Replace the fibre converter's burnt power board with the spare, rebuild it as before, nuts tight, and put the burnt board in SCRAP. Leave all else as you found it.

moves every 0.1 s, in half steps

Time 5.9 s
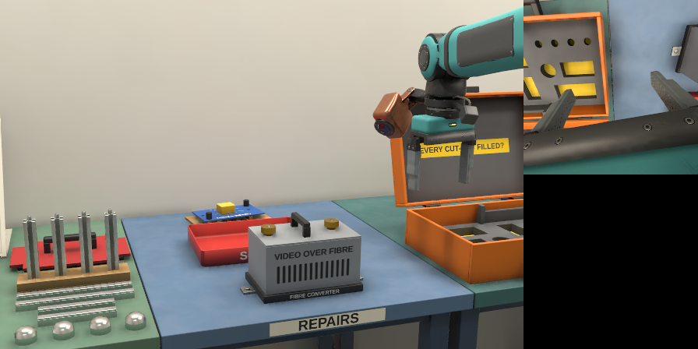C512 R584571546500600500411500455110

R500498497500500500460
R500478497500500500460
R500446497500500500460
R491418495500512500466
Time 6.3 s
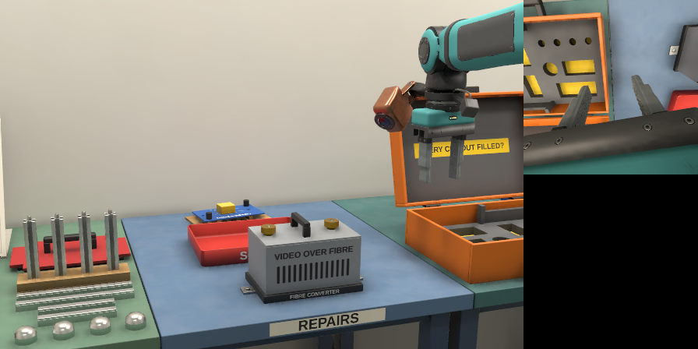C512 R584567546500600500411500455049

R479408491500530500500
R459426484500558500500
R440454479500586500500
R428480474500606500500
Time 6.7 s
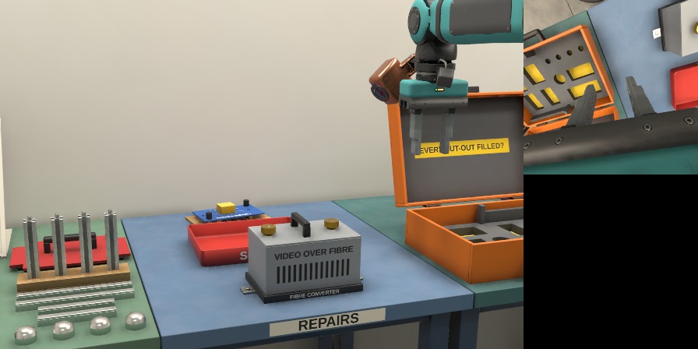C512 R576555544500600500400500490044

R422496472500614500500
R422504472500616500500
R422508472500618500500
R422508472500618500500
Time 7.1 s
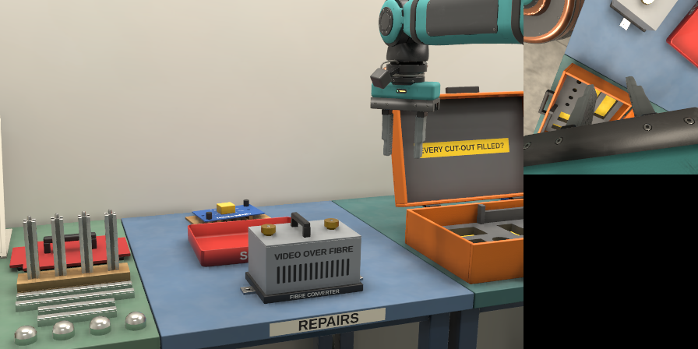C512 R564556540500600500413500548044

R422508472500618500500
R422508472500618500500
R422510472500618500500
R422512472500618500500
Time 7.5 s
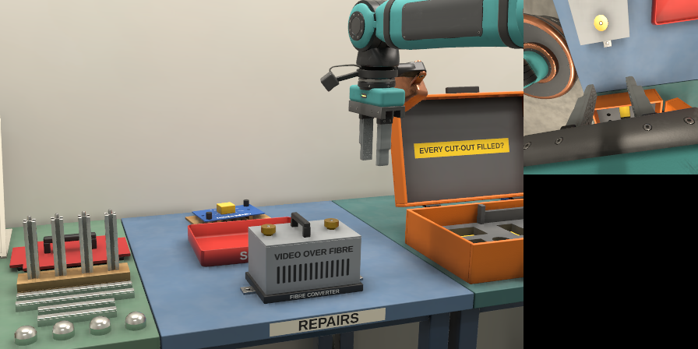C512 R549558535500600500473500596044

R424516473500618500500
R426522473500618500500
R434532476500616500500
R445546478500616500500
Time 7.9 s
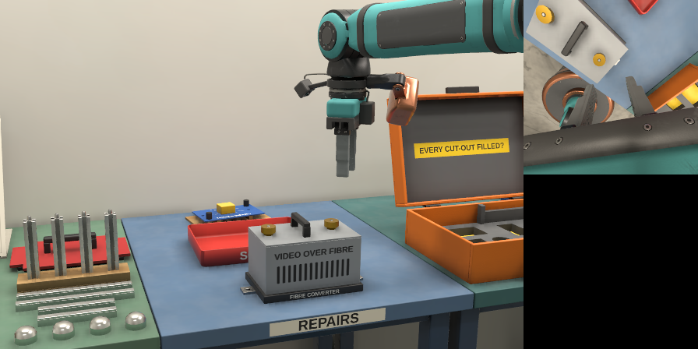C512 R538562531501600500533500594044

R462548487500598500500
R481532492499562502500
R493514496
hold
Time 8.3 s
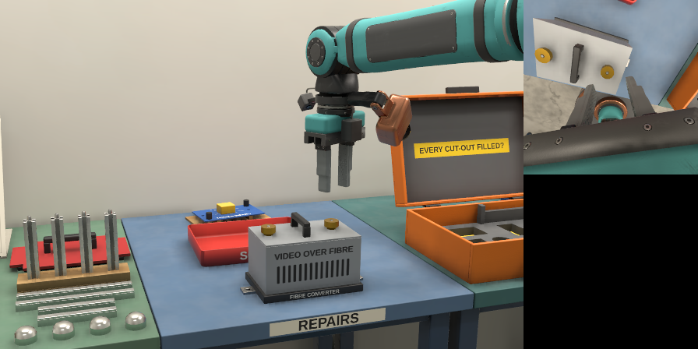C512 R533568529500600500570500571044

hold
R501498498500500500500
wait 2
R498510493
R493522489502498501500
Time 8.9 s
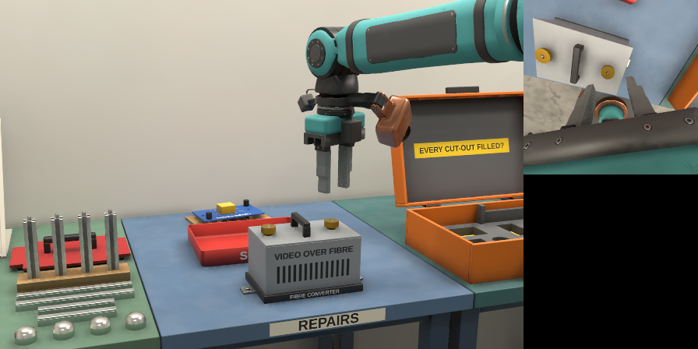C512 R533569529500600499571500571044

R493538489
R496548492
R501558496500498500500
R501560498
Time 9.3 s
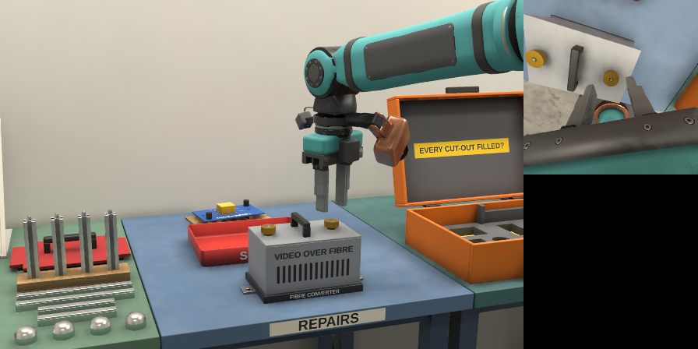C512 R532576528500600500570500572044

R501554498
R501542498
hold
R501508498
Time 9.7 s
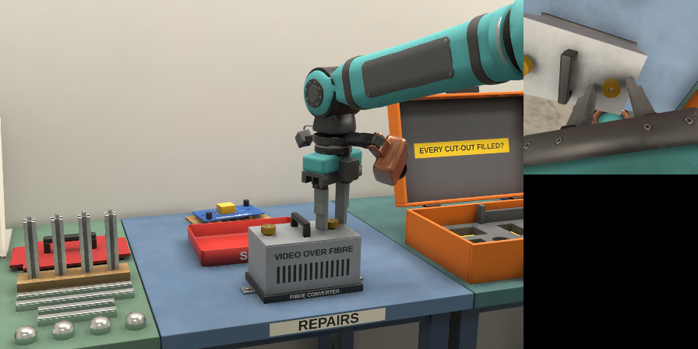C512 R532585528500600500569500572044

hold
R501498498500500500460
R501498498500500500460
R501498498500500500466
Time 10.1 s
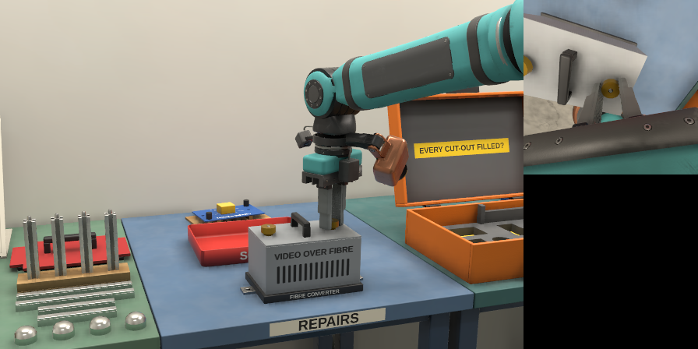C512 R532585528500600500570500572024

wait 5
R501496496500500500500
hold
hold
R501496496500454500500
R501496496500406500500
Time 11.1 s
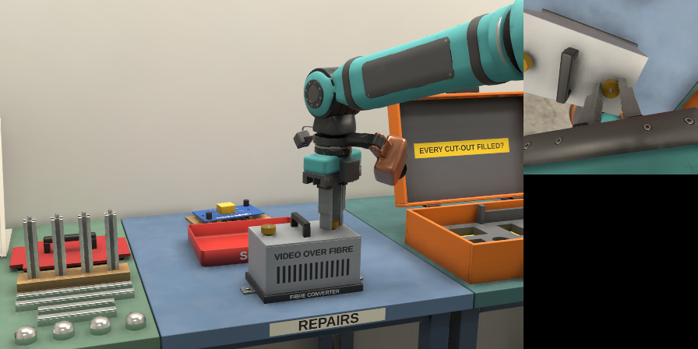C512 R532585528500600500561500580023

R501496496500370500500
R501496496500360500500
R501496496500360500500
R501496496500358500500
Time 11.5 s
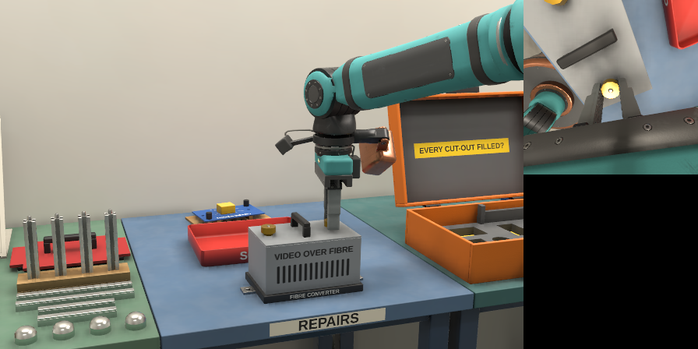C512 R532585528500600500484500599023

R501496496500358500500
R501496496500358500500
R501496496500360500500
R501496496500360500500
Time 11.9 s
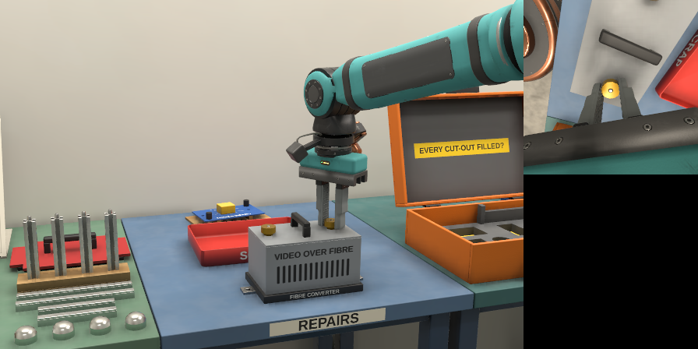C512 R532585528500600500416500555023

R501496496500358500500
R501496496500358500500
R501496496498358499500
R501496496498358499500
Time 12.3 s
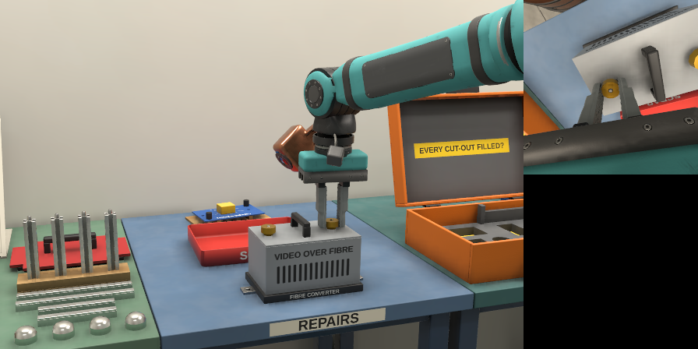C512 R532585528500600501401500485023

R501496496498358499500
R501496496498358499500
R501496496498358499500
R501496496498358499500
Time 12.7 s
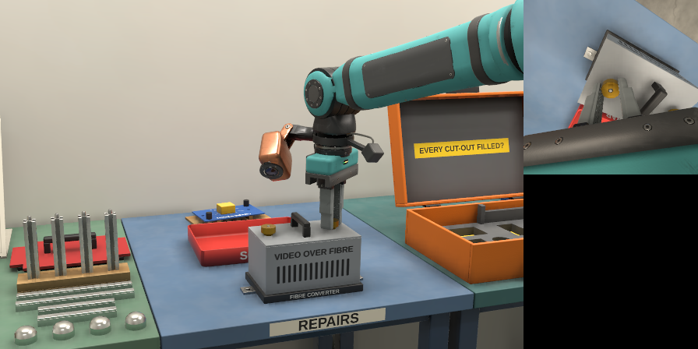C512 R532585528500600501454501411023

R501496496498358499500
R501496496498360499500
R501496496498360499500
R501496496498358499500
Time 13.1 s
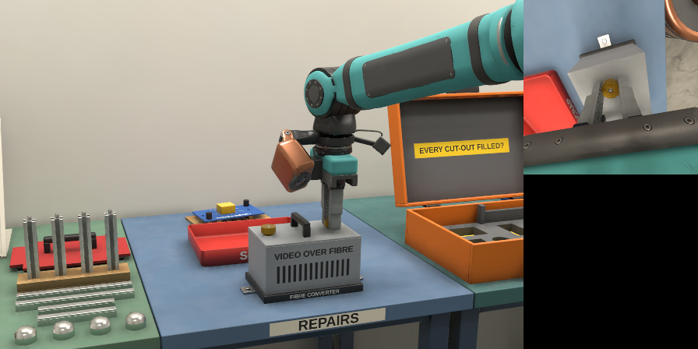C512 R532585528500600500535501406023

R503496497498358499500
R503496497498358499500
R503496497498358499500
R503496497498358499500
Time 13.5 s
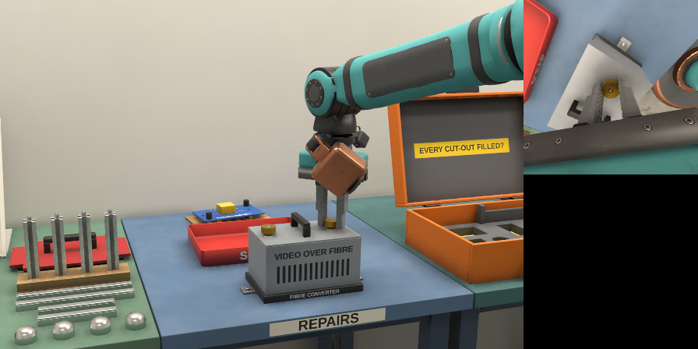C512 R532585528499600500593501463023

R501496496500358497500
R501496496501366498500
R501496496501406498500
R501496496500450500500
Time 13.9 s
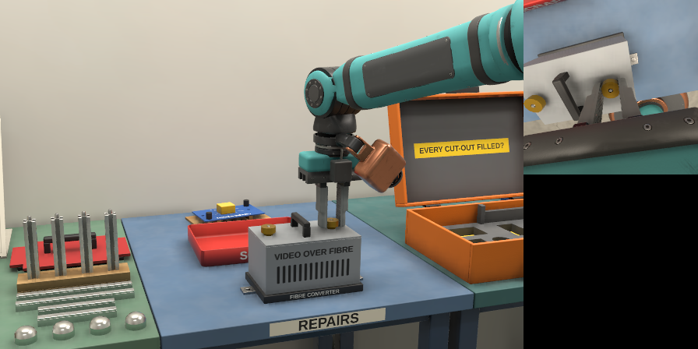C512 R532585528500600500595500531023

hold
hold
hold
R501496496500546500515
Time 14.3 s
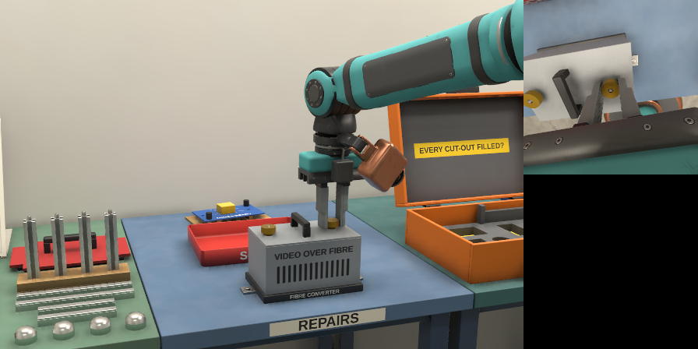C512 R532585528500600500594500534025

R501496496500592500500
R501496498500628500500
R500498500498638499500
R500498500500640500500
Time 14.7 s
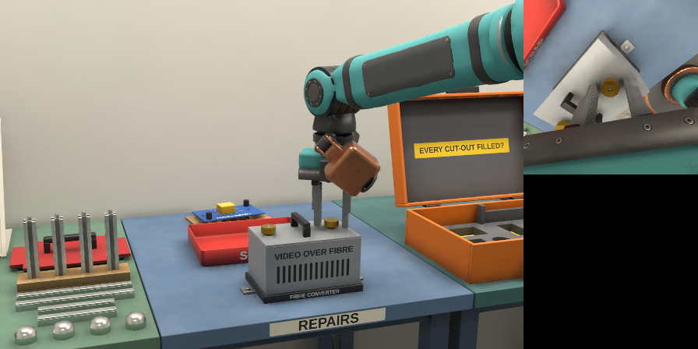C512 R532584528500600500593500463038

R501498498500640500500
R501498498500640500500
R501498498500640500500
R501498498502640501500
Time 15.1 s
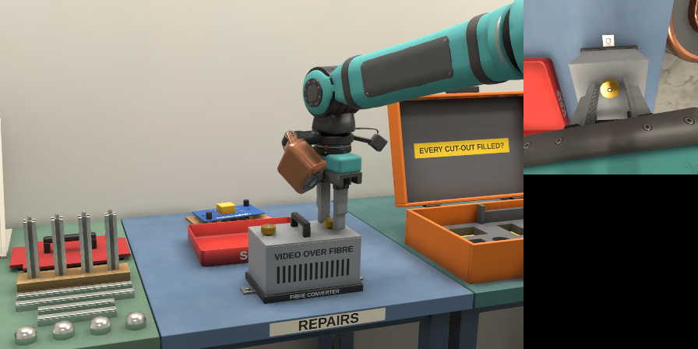C512 R532584528501600500535499406038

R501498498502640501500
R501498498502640501500
R501498498500640500500
R501498498500640500500
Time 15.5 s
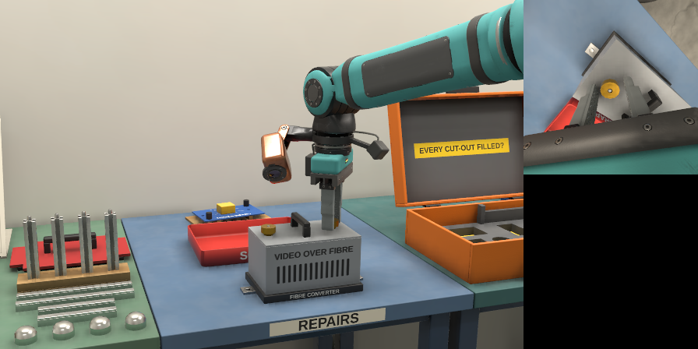C512 R532585528500600499454500411038

R501498498502640501500
R501498498502640501500
R501498498503640500500
R501498498501640498500
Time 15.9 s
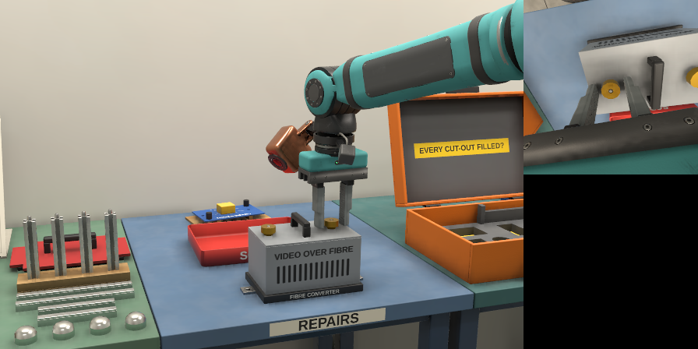C512 R532585528500600500403500474038

R501498498500640500500
R501498498500640500500
R501496498500640500500
R501496498501640498500
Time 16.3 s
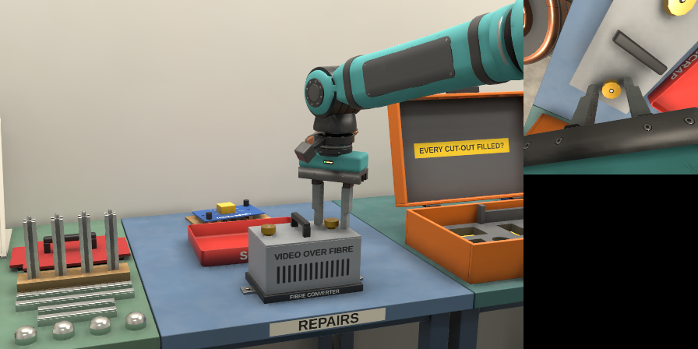C512 R532584528500600500411500545038

R501498498501640498500
R501498498500640500500
R501498498500640500500
R501498498500640500500
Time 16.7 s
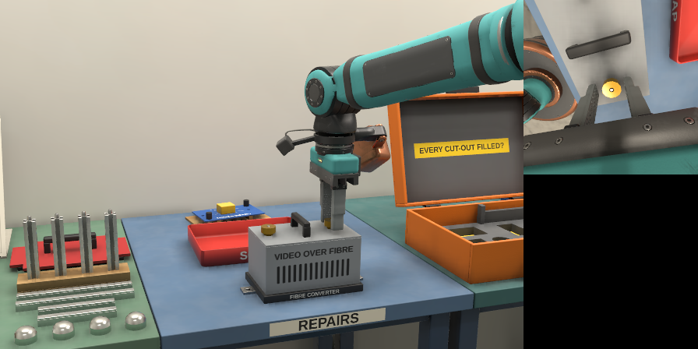C512 R532584528500600500484500599038

R501498498500640500500
R500498497500640500500
R501498498500632500500
R501498498498592499500
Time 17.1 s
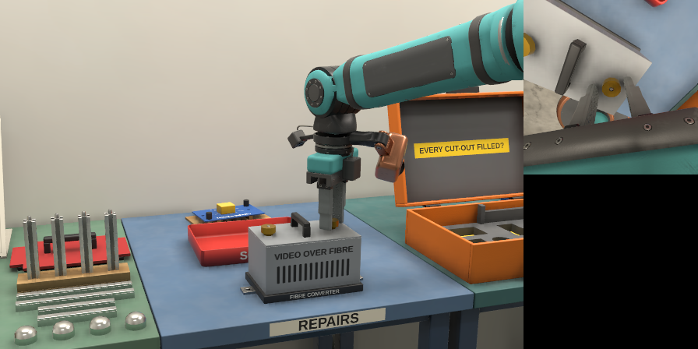C512 R532584528500600501560500580038

R501498498498548499500
hold
hold
hold
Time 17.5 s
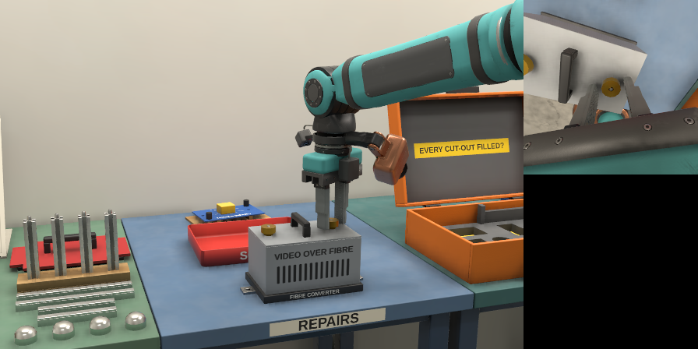C512 R532584528500600500570500572038

R500498500500454500462
R500498500500408500500
R501498498500372500500
R500498497499360502500
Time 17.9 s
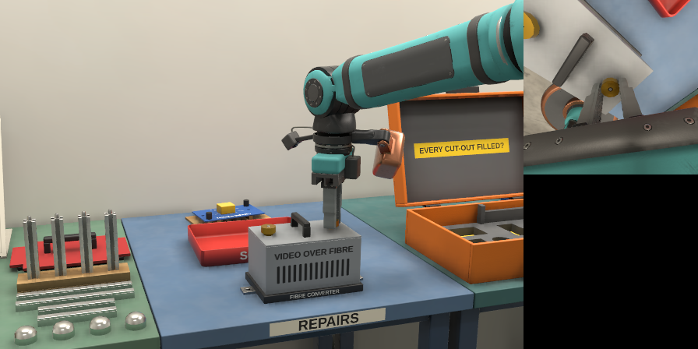C512 R532584528501600500526500597024

R500498497499358502500
R498498496499358502500
R498498496499358502500
R498498496499358502500
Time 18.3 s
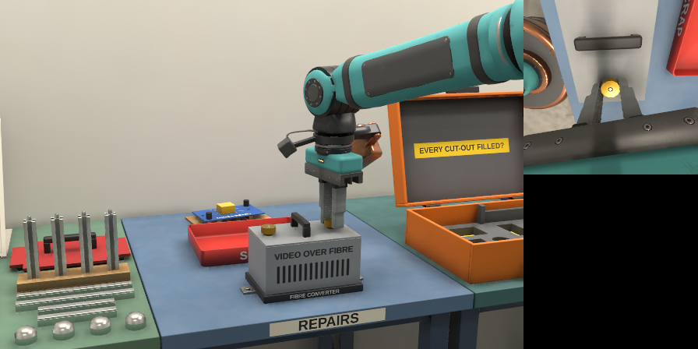C512 R532584528501600500445500584024

R499498494499358502500
R499498494499360502500
R499498494499360502500
R501498493499360502500
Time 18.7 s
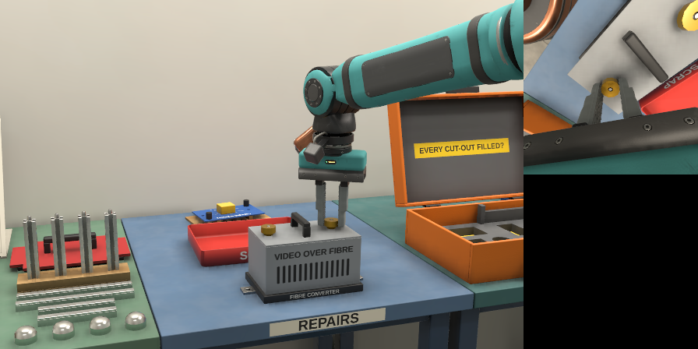C512 R532584528500600501401500516024

R501498493497358500500
R501498493497358500500
R501498496498358499500
R500498497500358500500
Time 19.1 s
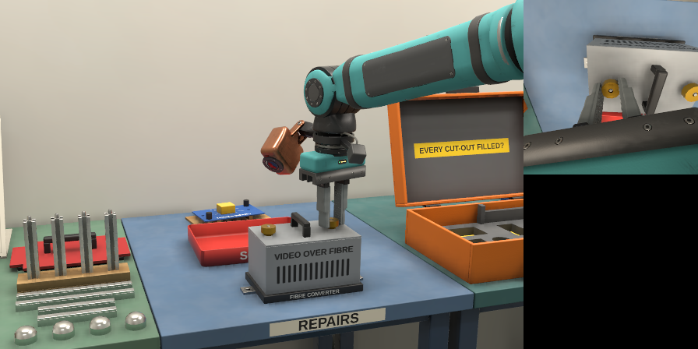C512 R532584528500600501422500437023

R500496497498360499500
R501496496498360499500
R501496496498360499500
R501496496497358500500
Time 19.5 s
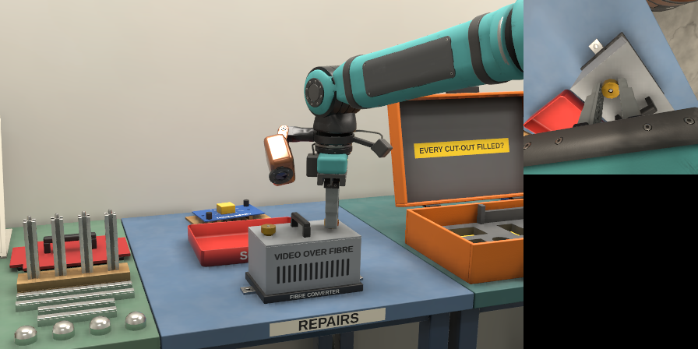C512 R532584528500600501494501400023

R501496496498358499500
R501496496498358499500
R501496496498360499500
R501496496498360499500
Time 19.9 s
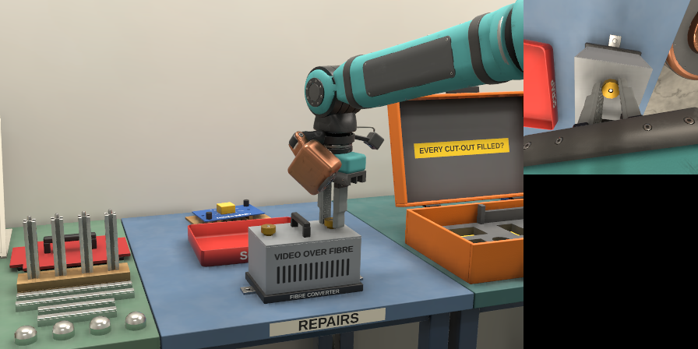C512 R532584528500600500570501429023

R501496496498360499500
R501496496498358499500
R501496496498358499500
R501496496498366499500
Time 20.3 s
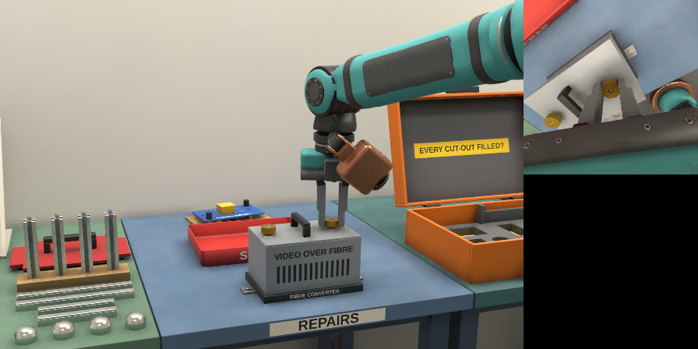C512 R532584528499600500600501504023

R502496494498406499500
R502496494501450498500
hold
hold
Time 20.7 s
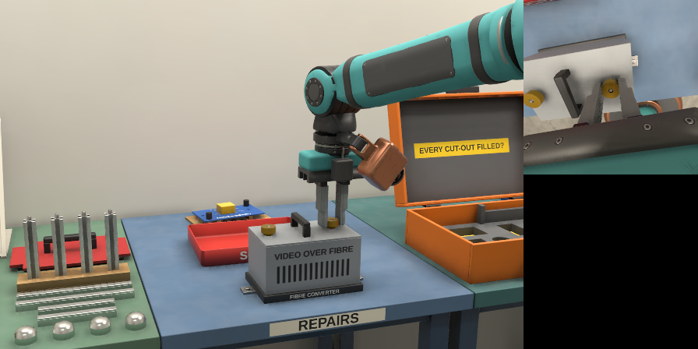C512 R532584528500600501594500535023

R502496494498500499500
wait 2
R502496494498546499515
R502498494498592499500
R501498498498628499500
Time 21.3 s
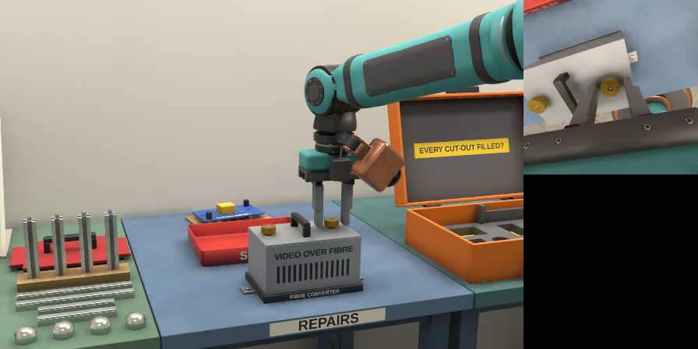C512 R532584528500600500599500514038

R500500500500638500500
R500498500500640500500
R501498498500640500500
R501498498499640502500
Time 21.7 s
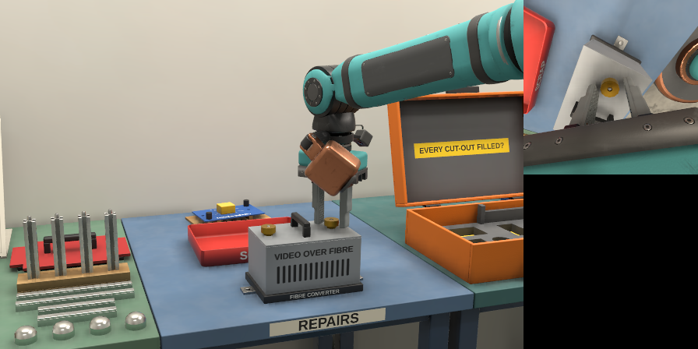C512 R532584528501600500577499437038

R500498500502640501500
R501498498502640501500
R501498498502640501500
R501498498502640501500
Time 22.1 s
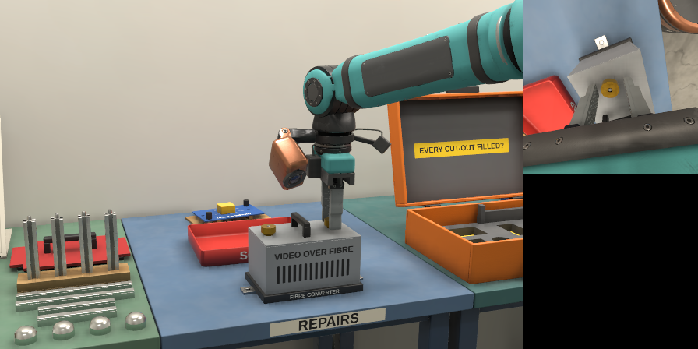C512 R532584528500600500505500400038

R501498498500640500500
R501498498500640500500
R501498498500640500500
R501498498502640501500
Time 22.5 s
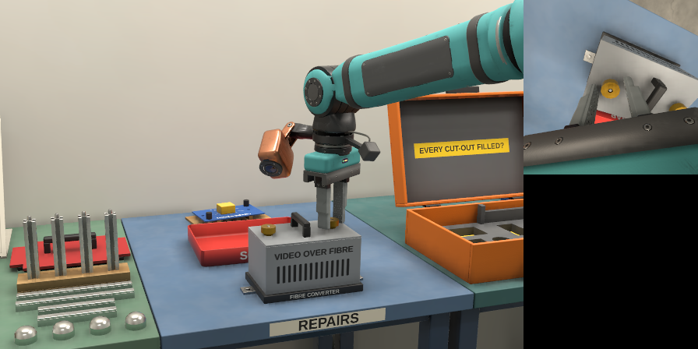C512 R532584528500600499429500429038

R501498498503640500500
R501498498501640498500
R500498500501640498500
R500498500500640500500
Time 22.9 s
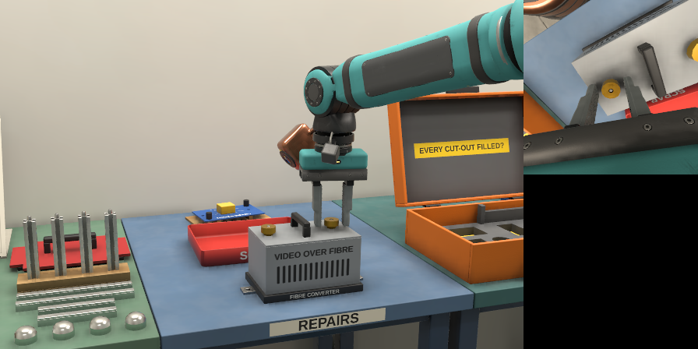C512 R532584528500600500400500505038

R501498498500640500500
R501498498500640500500
R501498498501640498500
R501498498501640498500
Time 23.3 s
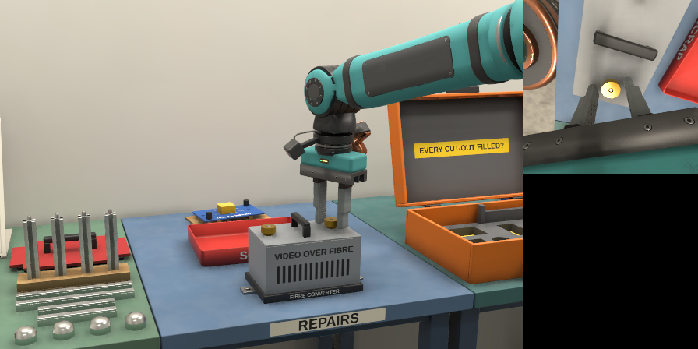C512 R532584528500600500436500577038

R501498498501640498500
R501498498500640500500
R500498500500640500500
R500498500500640500500
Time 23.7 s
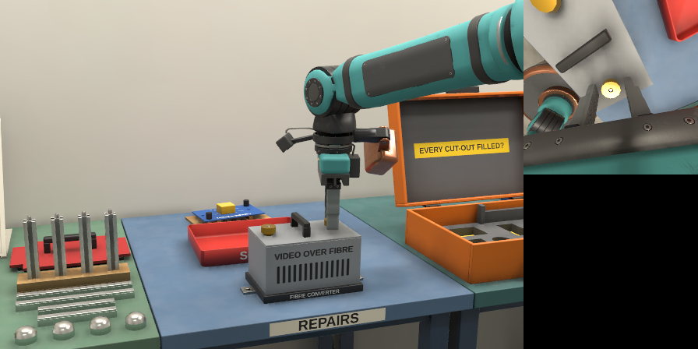C512 R532584528500600500515500599038

R500498497500632500500
R500498497500594500500
hold
hold
